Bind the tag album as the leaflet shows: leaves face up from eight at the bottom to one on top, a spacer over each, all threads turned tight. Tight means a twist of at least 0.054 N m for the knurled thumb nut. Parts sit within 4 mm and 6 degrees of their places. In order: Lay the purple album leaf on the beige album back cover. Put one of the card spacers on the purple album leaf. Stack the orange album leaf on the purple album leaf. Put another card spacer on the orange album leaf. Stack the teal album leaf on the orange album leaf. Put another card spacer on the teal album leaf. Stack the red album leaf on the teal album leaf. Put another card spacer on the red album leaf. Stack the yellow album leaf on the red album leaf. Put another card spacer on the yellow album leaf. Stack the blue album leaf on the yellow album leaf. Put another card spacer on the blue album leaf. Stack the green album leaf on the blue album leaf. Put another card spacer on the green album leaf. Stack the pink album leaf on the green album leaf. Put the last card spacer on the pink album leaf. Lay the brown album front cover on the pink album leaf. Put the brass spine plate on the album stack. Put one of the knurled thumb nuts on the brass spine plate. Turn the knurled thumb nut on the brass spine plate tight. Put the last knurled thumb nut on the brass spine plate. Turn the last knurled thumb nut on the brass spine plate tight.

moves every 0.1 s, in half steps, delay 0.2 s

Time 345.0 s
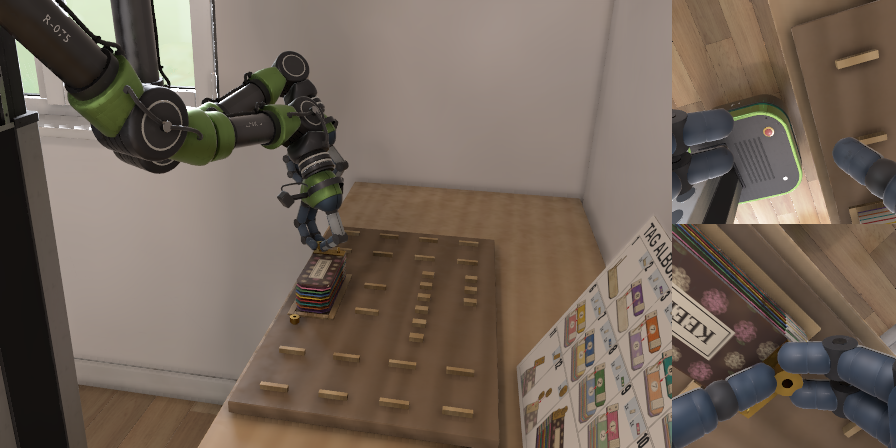C522 R495627534499600502445498583003t500488628i512506629m488510630e436553480 L490614590500600500585500447054t500536633i512465634m488465634e419577536

R500496496498398499500
R499498497498358499500
R499496497499342497500i500501500
R499496497499336497500t500500499
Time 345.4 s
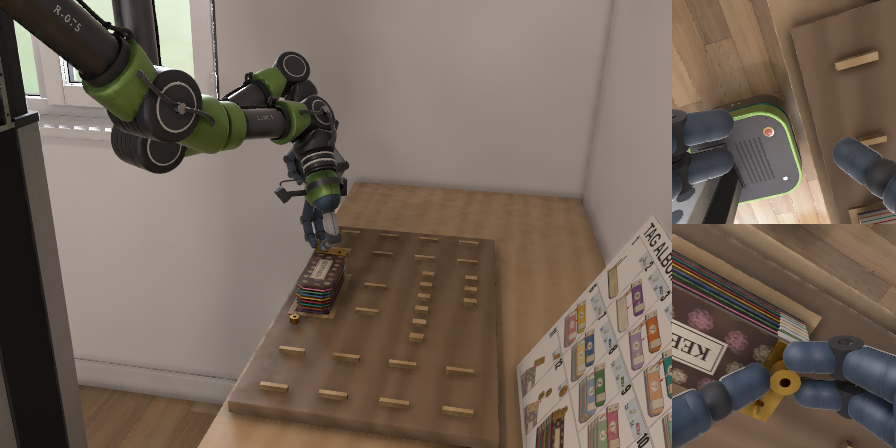C522 R496627534499600501452499588009t500484628i512509629m488512630e437551481 L491614590500600500585500447054t500536633i512465634m488465634e419577536

R499496497499334497500
R501498498499334497500t500500502i500499501m500498501
R500498500502346496500t500502502i500501501m500496500
R502498501505368496500t500503502
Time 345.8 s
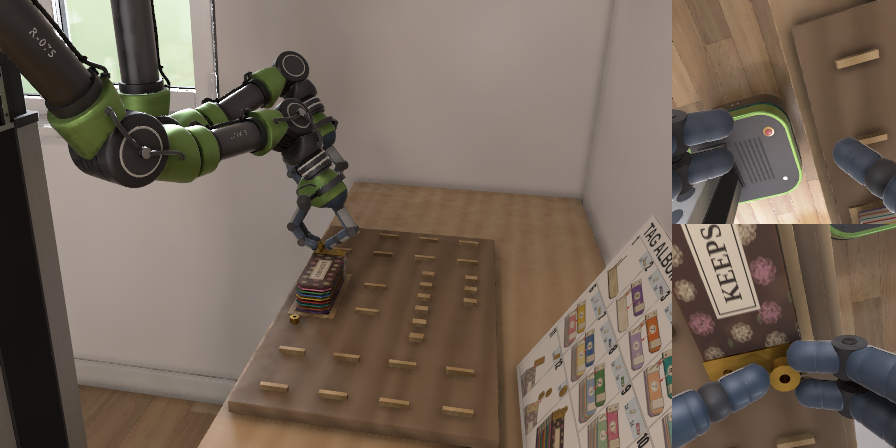C522 R495627535498600500402498521011t500484627i512510630m488513630e428563469 L490614590500600500585500447054t500536633i512465634m488465634e419577536

R500496500505438496500t500504500m500495500
R501498498502520496500t500499500m500495500
R499498497501592498500t500502498i500498499m500499499
R499498497500634500500t500506496i500495498m500497497
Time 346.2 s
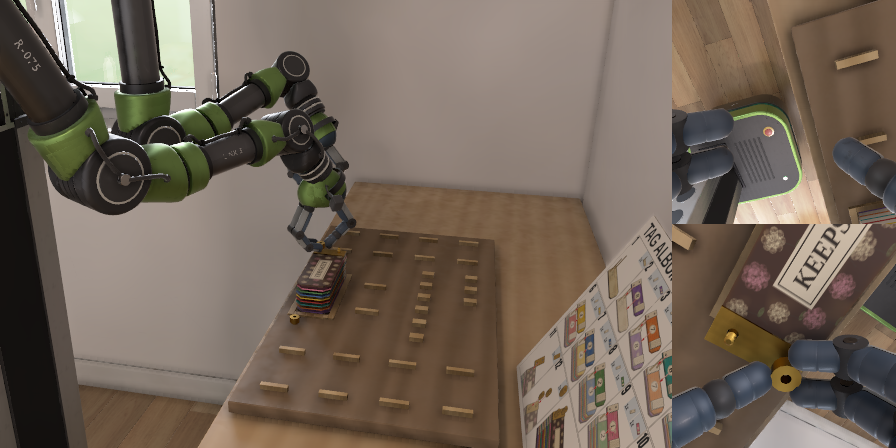C522 R496627535499600499412499452008t500486630i512511631m488510631e425568460 L491614590500600500585500447054t500536633i512465634m488465634e419577537

R500498496501654498500t500509495i500494497m500495496
R500496496499662497500t500509495i500494497
R500496496497666496500t500509495m500494496
R498494495497668496500i500494497m500493496
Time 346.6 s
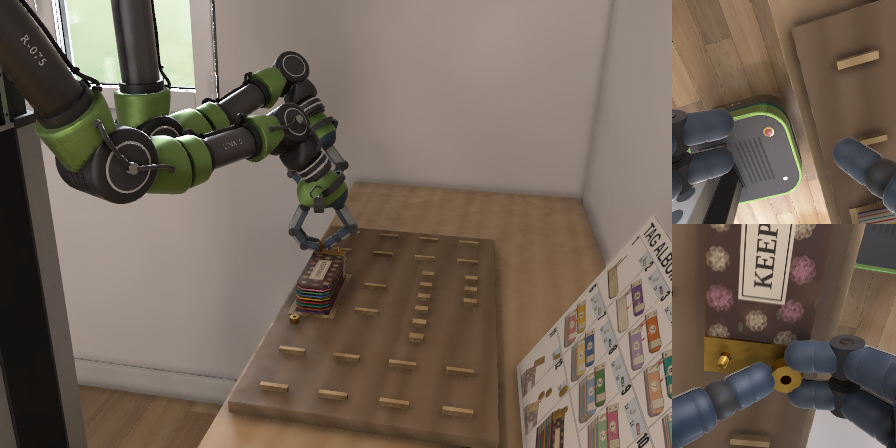C522 R495627534498600500400498505005t500487628i512509630m488509630e427565466 L490614590500600500585500447054t500536633i512465634m488465634e419577537

R498494495496658498500t500504498i500497499m500496499
R497494494496644498500t500499500i500499500m500500501
R498494495496584500500t500498500i500502500m500502500
R497496496497496501500t500497500i500503500m500503500
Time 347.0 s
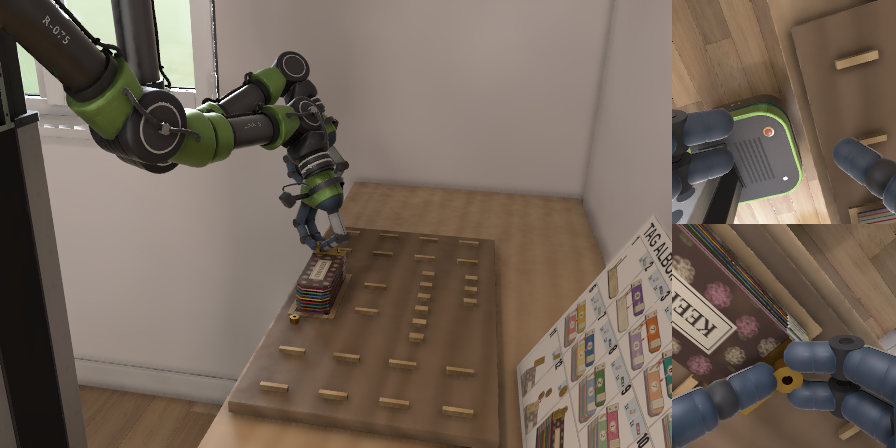C522 R496627534499600502449498586004t500488628i512509630m488509630e438550482 L491614590500600500585500447054t500536633i512465634m488465634e419577536

R499496497499416502500i500503499m500503499
R498498499500366500500i500502500
R499496497501344498500t500501500
R499496497499336497500
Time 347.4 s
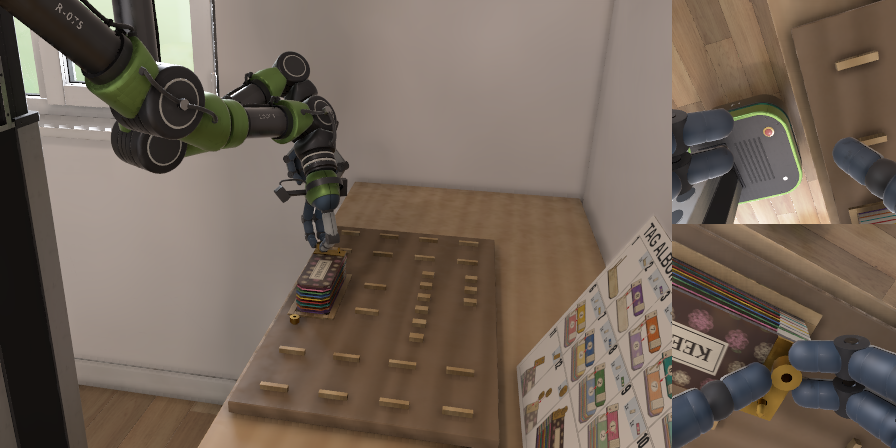C522 R496627534499600501457499590010t500485628i512512630m488511630e438550482 L491614590500600500585500447054t500536633i512465634m488465634e419577536

R498496499499332497500
R500498500500332496500
R499498502502342496500t500499501i500496501m500496501
R501496503505358496500
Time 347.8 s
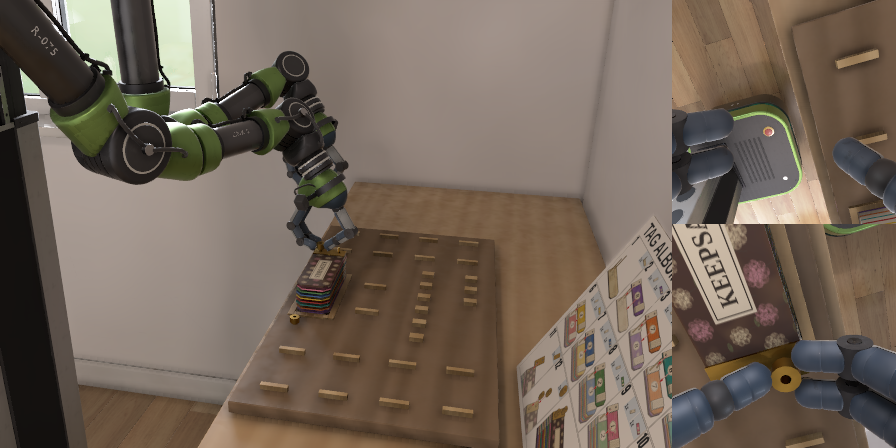C522 R496627534497600500404498528011t500485629i512513630m488513630e429562470 L490614590500600500585500447054t500536633i512465634m488465634e419577536

R502496501505414496500t500499501i500496501m500496501
R501496498505496496500i500495500m500501500
R501498498503572499500t500503499i500498499m500498499
R499498497501622498500t500507496i500496497m500495497
